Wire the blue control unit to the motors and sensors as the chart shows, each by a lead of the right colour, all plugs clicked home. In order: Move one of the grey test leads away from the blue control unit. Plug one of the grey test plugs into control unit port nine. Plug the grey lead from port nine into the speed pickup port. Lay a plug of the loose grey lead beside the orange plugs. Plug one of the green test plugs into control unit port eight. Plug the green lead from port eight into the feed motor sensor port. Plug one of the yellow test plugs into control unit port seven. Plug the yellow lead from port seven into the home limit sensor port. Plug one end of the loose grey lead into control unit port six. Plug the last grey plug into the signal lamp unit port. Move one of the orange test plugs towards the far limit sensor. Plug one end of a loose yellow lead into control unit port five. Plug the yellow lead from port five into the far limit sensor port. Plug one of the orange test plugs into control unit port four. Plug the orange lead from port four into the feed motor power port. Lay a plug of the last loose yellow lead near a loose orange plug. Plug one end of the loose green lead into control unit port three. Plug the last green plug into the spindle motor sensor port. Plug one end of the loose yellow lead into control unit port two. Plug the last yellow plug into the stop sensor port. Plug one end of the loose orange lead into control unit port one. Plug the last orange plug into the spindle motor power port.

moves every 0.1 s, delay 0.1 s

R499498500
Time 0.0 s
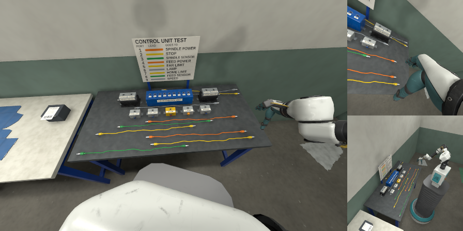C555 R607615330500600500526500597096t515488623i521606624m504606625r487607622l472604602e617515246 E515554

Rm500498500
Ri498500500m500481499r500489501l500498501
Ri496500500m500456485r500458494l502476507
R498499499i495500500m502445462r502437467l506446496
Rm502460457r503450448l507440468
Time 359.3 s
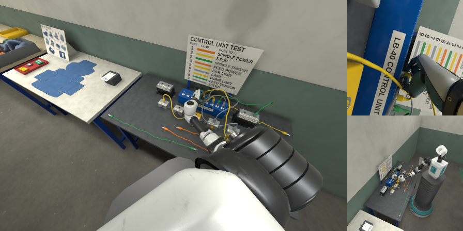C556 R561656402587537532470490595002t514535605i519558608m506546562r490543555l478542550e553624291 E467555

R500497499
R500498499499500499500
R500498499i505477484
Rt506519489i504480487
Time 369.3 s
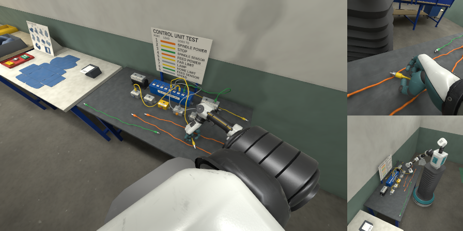C556 R532674324515591462404505474014t517527607i517567608m507543574r490540566l478539560e586610285 E467555

R501507487500493500500t501506498i501495498m500500498r500500498l500500498
R500510487500494499500t500503499i500498499m499500500r500500499l500500499
R500511492500496499500t501505498i501495498m500500498r500500498l501500498
R500511496t500498501i500501501m500500501r500500501l501500501
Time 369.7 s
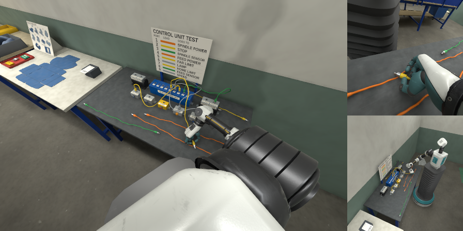C556 R533678320518591463406506467008t517531605i518564606m506543573r490540565l478539559e584613282 E467555

R499510499500499500500
R499508500i499503502
R499506500
hold
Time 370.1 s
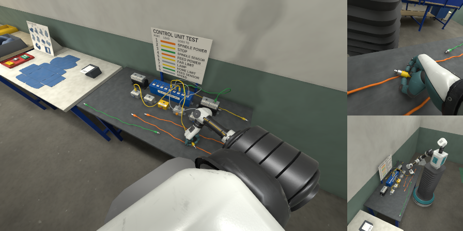C556 R533682320518591463406505466009t517529606i518563606m506543574r490540566l479539559e580616281 E467555

Rt500505500i500498502
hold
Ri500498502
Ri499503502
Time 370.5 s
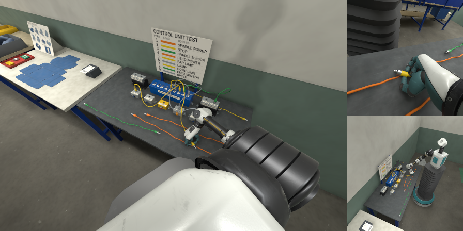C556 R533682320518591463406504465005t517533607i519562606m506543574r490540566l479539560e580616281 E467555

Rt501507496i500494498m500500499r500500499l500500499
Rt502516491i502486494m500500497r500500497l500500497
Rt503522486i504479489
Rm500500497r500500497l501500497
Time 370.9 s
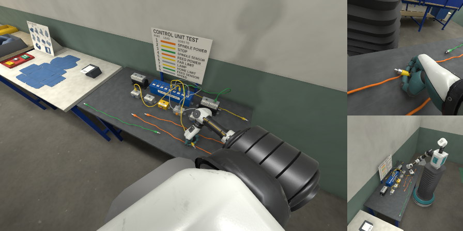C556 R533682320518591464406504465001t518536605i519561605m506543572r490540564l479539558e580616281 E467555

Rm500500497r500500497
Rm500500497l500500498
Rm500500497r500500497l500500498
Rm500500497l500500498
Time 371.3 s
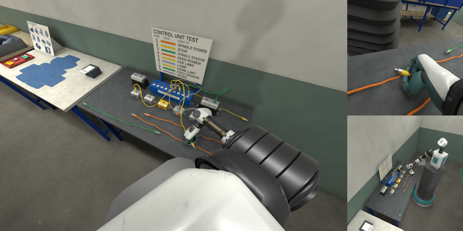C556 R533682320518591463406504465000t518537604i518561605m506543568r490540560l479540555e580616281 E467555

Ri504479489m500500497r500501497l500501498
hold
R502502501t503520487m500501498l500501498
R502500500m500501498r499501498
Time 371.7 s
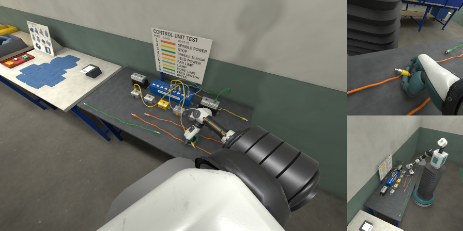C556 R533682320518591463406504465000t518537604i519561605m506544565r490541558l479541552e580616281 E467555

R502498500
R502496500
R500494499i504478487m500501499r500502499l500501499
R499491499
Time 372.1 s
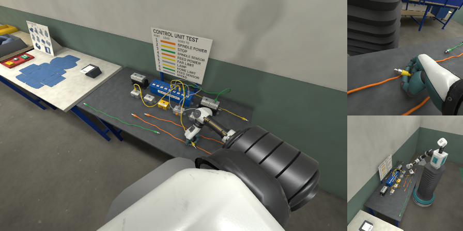C556 R533681319519591463406505466001t518537605i519561606m506545563r490542556l478541551e581615281 E467555

R498490499
R499491500
R499494500
hold
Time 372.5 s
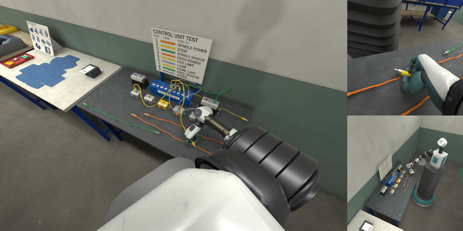C556 R533678319519591464406506466001t518537605i518560606m506545563r490543556l478542550e583614282 E467555

R499498500
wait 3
R498494504
R496489508
R494484512
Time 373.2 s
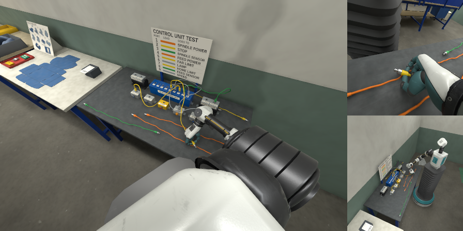C556 R533677320519591463406506466001t518537605i518560606m506545563r490543556l478542550e583613282 E467555

R494481514501501500500
R493479516503502499500
R494479517506504498500
R495481517510506497500
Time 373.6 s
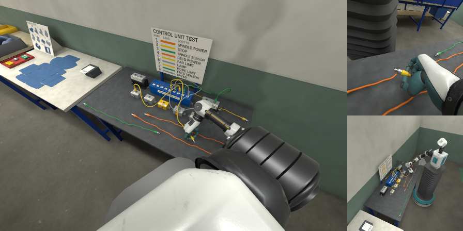C556 R531669327519592466406507468001t518537605i518560606m506545563r490543556l478542550e585610288 E467555

R496481517513508496500
R496481516515509496500
R496482516515509496500
R495482516515509496500
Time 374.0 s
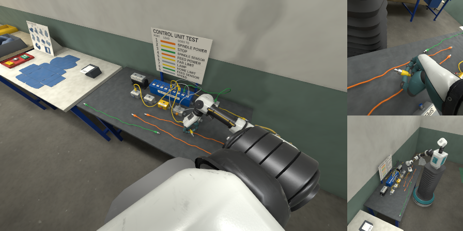C556 R530662334521596479404517480001t518537605i518560606m506545563r490543556l478542550e590604289 E467555

R494482517515509496500
R494482517516509496500
R495482517516509496500
R495482517515509496500
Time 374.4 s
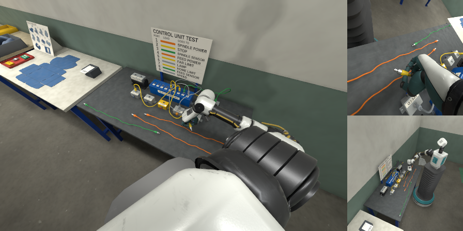C556 R528654343526597500403526499001t518537605i518560606m506545563r490543556l478542550e595600289 E467555

R495483517515509496500
R494483517515509496500
R494483517515509496500
R494483517516509496500
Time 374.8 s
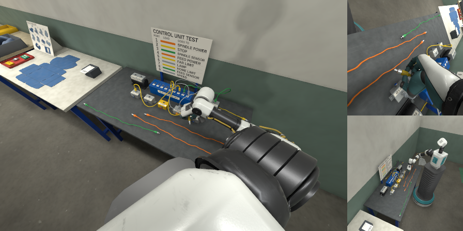C556 R527647351532593516406529519001t518537605i518560606m506545563r490543556l478542550e588608286 E467555

R494483517516509496500
R495483517515509495500
R495483517514508495500
R495486514512507496500
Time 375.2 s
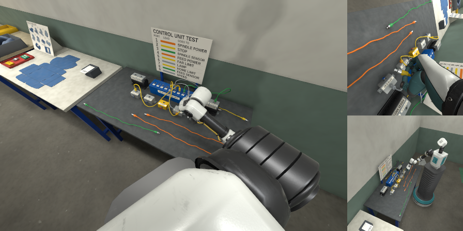C556 R526640359541586531412528537001t518537605i518560606m506545563r490543556l478542550e572621281 E467555

R496489511510506497500
R498493506506504498500
hold
R499499500501500499500
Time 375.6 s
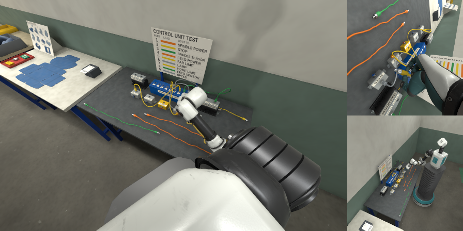C556 R525636363546580538416526547001t518537605i518560606m506545563r490543556l478542550e563625279 E467555

hold
hold
hold
hold
hold
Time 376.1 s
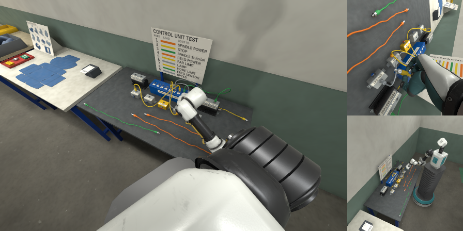C556 R525636363547580538416527547001t518537605i518560606m506545563r490543556l478542550e562626278 E467555

R498499500
hold
hold
hold
B503502504
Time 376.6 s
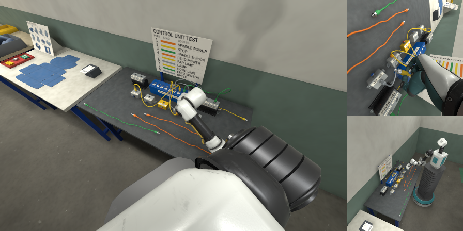C556 R525636363547580538416527547001t518537605i518560606m506545563r490543556l478542550e562626278 E467555

B513507513
B524514526
B533519535
B535521538
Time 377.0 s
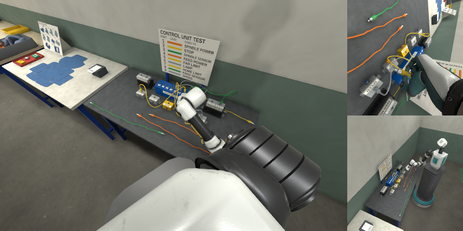C555 R523636364546580539416526547001t518537605i518560606m506545563r490543556l478542550e561626278 E467555

R495499501 B530518531
B520512521
B509505510
B510504511
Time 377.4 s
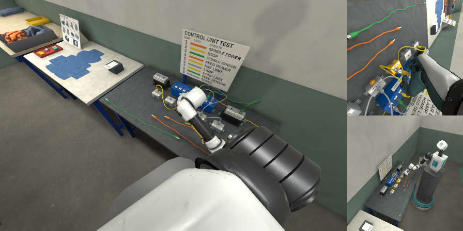C556 R526636362547580538416527547001t518537605i518560606m506545563r490543556l478542550e566625276 E467555

B520507521
B531512531
B535515535
B534515533
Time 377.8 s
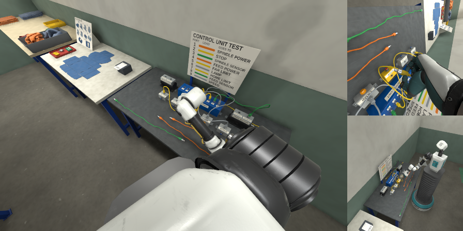C556 R523636364546580538416527547001t518537605i518560606m506545563r490543556l478542550e558626279 E467555

B526511525
B512505512
hold
hold
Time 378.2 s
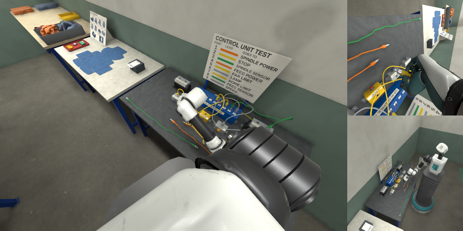C556 R527636362547580538416527547001t518537605i518560606m506545563r490543556l478542550e566625276 E467555

hold
hold
hold
hold
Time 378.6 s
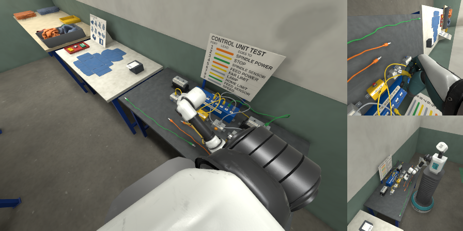C556 R524636363547580538416527547001t518537605i518560606m506545563r490543556l478542550e561626278 E467555

hold
hold
hold
hold
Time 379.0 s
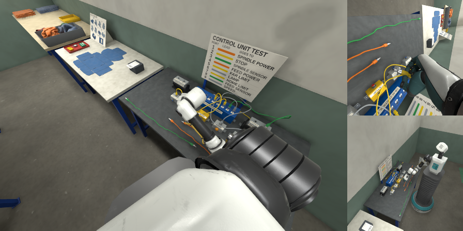C556 R525636363547580538416527547001t518537605i518560606m506545563r490543556l478542550e562626278 E467555

hold
R497501504504502499500
R496503509508505498500
R495506513511507497500
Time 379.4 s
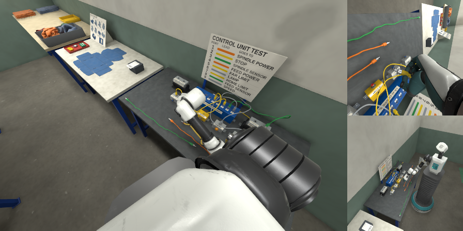C556 R524637365549577541418525551001t518537605i518560606m506545563r490543556l478542550e557628276 E467555

R495507516514508496500
R495508518515509496500
R496508518516509495500
R496508518516509495500
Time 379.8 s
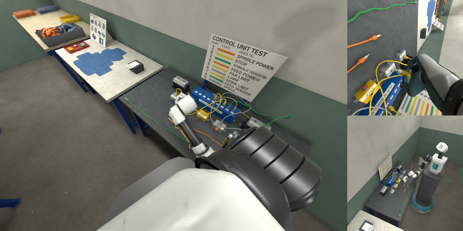C556 R524640372557567547425519564001t518537605i518560606m506545563r490543556l478542550e547630271 E467555

R495508517516509496500
R495508518516509496500
R495507518516509495500
R496508518515509495500
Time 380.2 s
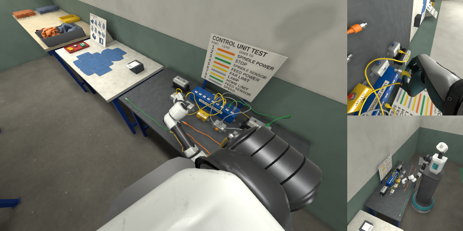C556 R523643380568551552436508576001t518537605i518560606m506545563r490543556l478542550e539632268 E467555

R497509519515508496500
R503511520512506497500
R510514520509505498500
R518517520505503499500
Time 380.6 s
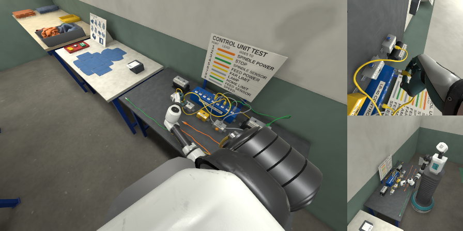C556 R524648389577537552446495584001t518537605i518560606m506545563r490543556l478542550e537631275 E467555

R523520520
R523518518501500500500
R520515514
R515511510
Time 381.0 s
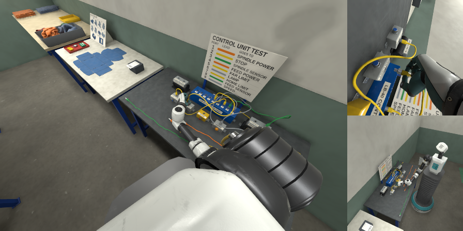C556 R533657397578535552447494584001t518537605i518560606m506545563r490543556l478542550e543629282 E467555

R510507507
R504503503
R501499501
hold
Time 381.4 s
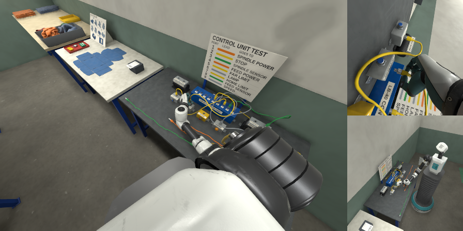C556 R536659399578535552446494584001t518537605i518560606m506545563r490543556l478542550e545628284 E467555

hold
hold
R500502499
R499505499499500500500
R499506500
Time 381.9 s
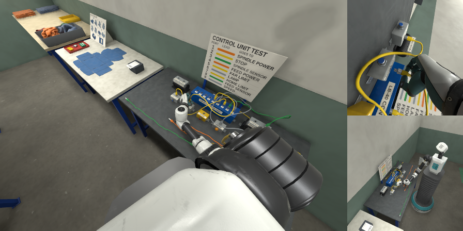C556 R536660399578535552447494584001t518537605i518560606m506545563r490543556l478542550e545628284 E467555

R499505500t503522486
R500504499
R500503499
R499503499
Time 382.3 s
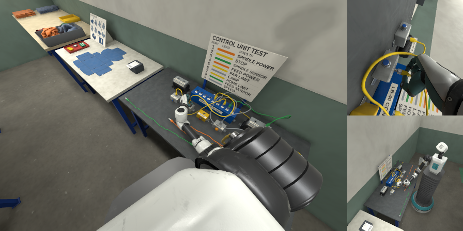C556 R536662400578536552446494584001t518537605i518560606m506545563r490543556l478542550e544628284 E467555

R499504499
hold
hold
R500500499
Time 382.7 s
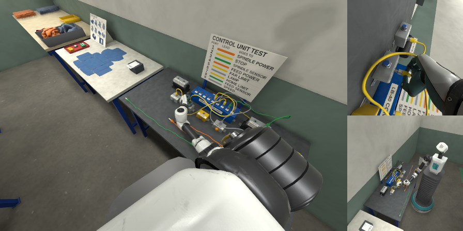C556 R536663400578536552446494584001t517537605i518560607m506545563r490543556l478542550e544628285 E467555

R500496499500500499500
R501495500502500498500
R501495501
R500497500502500499500
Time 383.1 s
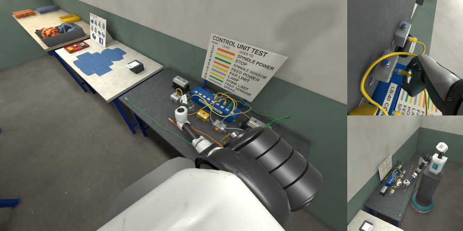C556 R537662400578534552446494584001t518537605i518560607m506545563r490543556l478542550e545628284 E467555

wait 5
R500498499
hold
hold
R500498499
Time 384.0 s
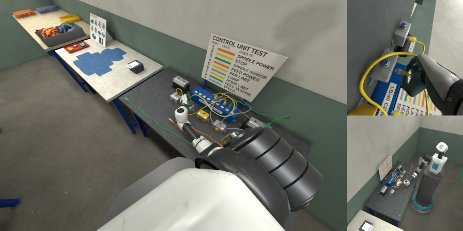C556 R537661400578533553446493584001t518537605i518560607m506545563r490543556l478542550e545628285 E467555

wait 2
R499499500501499499500
R499499500502499499500
R499501499502500499500
R500502499
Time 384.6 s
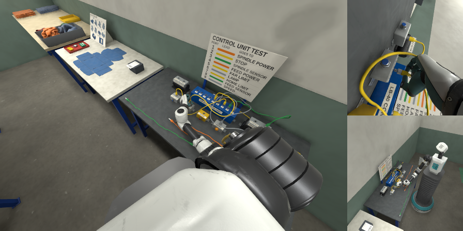C556 R537661400578532554446492583001t518537605i518560607m506545563r490543556l478542550e545628285 E467555

R500502499
R499502500
hold
hold
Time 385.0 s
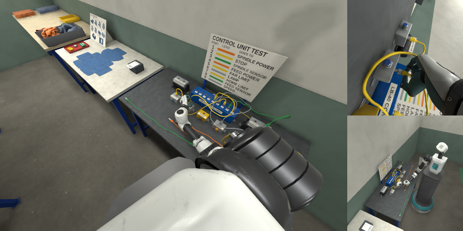C556 R537663400578531554446492584001t517537605i518560607m506545563r490543556l478542550e545628285 E467555

R500500499
hold
R500501499
R499502498
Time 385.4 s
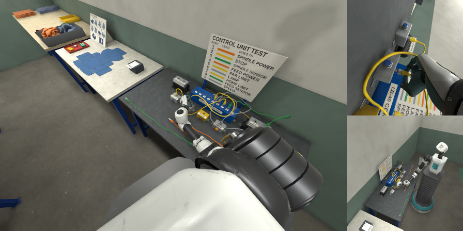C556 R537663400578531554446492584001t517537605i518560607m506545563r490543556l478542550e545628285 E467555

R499503497
R499506497500500500500
R500509497501500501500
R500511498502500501500
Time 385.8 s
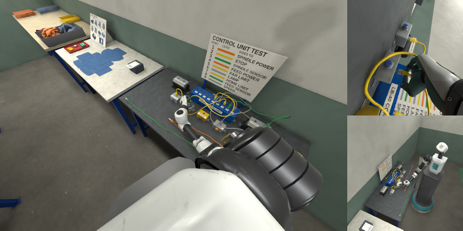C556 R536664400578531554446491584001t517537605i518561607m506545563r490543556l478542550e545628285 E467555

R500513498502500501500
R501516497501500502500
R502517497
R501514498
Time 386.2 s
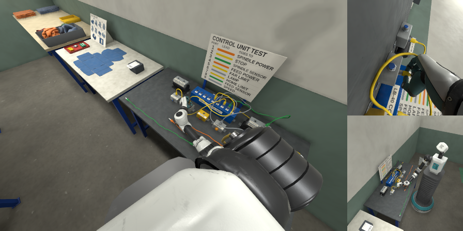C555 R537666401577530555446485583000t514538604i518561607m506545563r490543556l478542550e545627287 E467555

hold
R500509498
R500505498497500498500
R500502498496500497500
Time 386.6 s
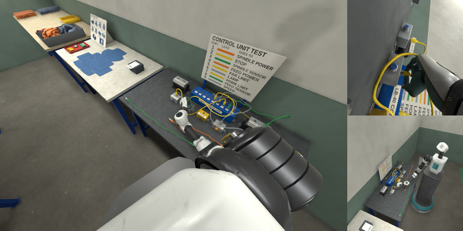C555 R536666401577531556446485583000t513538604i518561607m506545563r490543556l478542550e545627287 E467555

R500499498496500497500
R500497498497500497500
R500497499498500497500
R499497499
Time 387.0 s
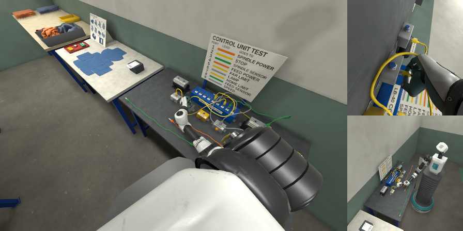C556 R537665399578531554446491584001t516537605i518561607m506545563r490543556l478542550e545628285 E467555

hold
hold
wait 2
R500498499t504519488i504480488m500500501r500500501l500500501
R499497499t503508495i502489494m500499505r500500503l501498502
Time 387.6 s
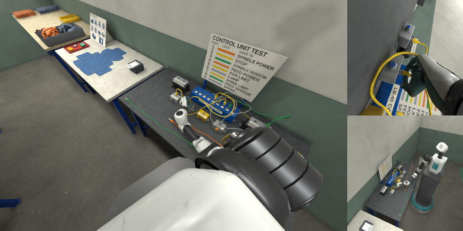C556 R536665399578530554446492584001t516537605i518560607m506545563r490543556l478542551e544628285 E467555

R495495496t500489501i498511500m500498510r500499505l501497505
R489492492t499479510i497526513m500500508r500498505l501498508
R483488487t498469515i496530514m500500506r500499504
R479486484t498478511i499518509m500500503
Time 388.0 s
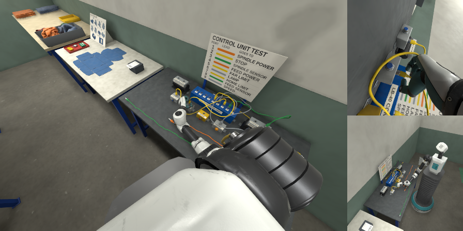C556 R532663397578530554446492584032t516517615i515584619m506544572r490541562l479539558e542629282 E467555

R475482485t499490504i500504501r500500502
R472477486499500500500i500498500r500500502
R473476487499501502500
R476477487500502505500i500499500r500500502
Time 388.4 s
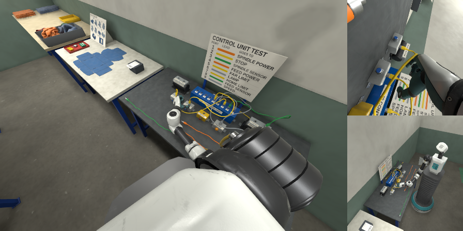C556 R522655391578532553446492584044t515507619i515587620m506544574r490542564l479539559e535630277 E467555

R484482490500504509500r500499501
R492488492499507513500r500499501
R497492493499508515500r500499501
R498493493499508517500
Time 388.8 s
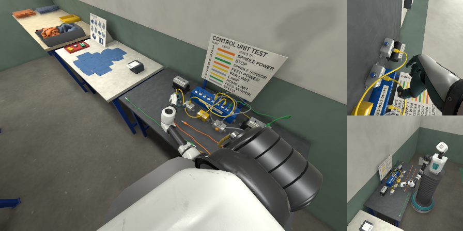C556 R518650388576544548454485588043t515507619i515587620m506544574r490541565l479539559e531630275 E467555

R499494493499509517500
R499493494500509517500
R499493494500508516500
R499493493499508517500
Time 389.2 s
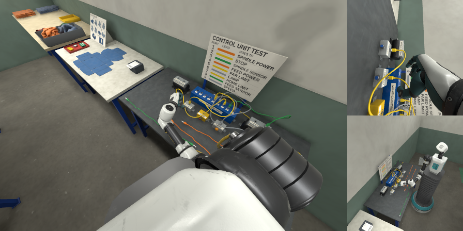C556 R517649385568562538470476592043t515507619i515587620m506544574r490540566l479539559e529630274 E467555

R499494493499509517500
R500494493499509517500
R500494493499509517500
R500494493499508516500
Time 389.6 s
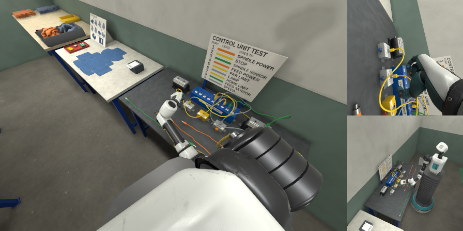C556 R516647382552580529491472595043t515507619i515587620m506544574r490540566l479539559e528630274 E467555

R500494494499508516500
R500494494499508517500
R500494493499509517500
R501494493499509517500
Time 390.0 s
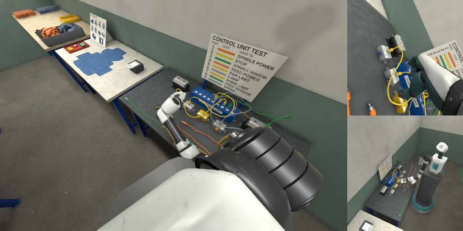C556 R516646379536590524507472596043t515507619i515587620m506544574r490540566l479539559e529630275 E467555

R501494493499508517500
R500494493499508517500
R500495493499508516500
R500495493499509517500
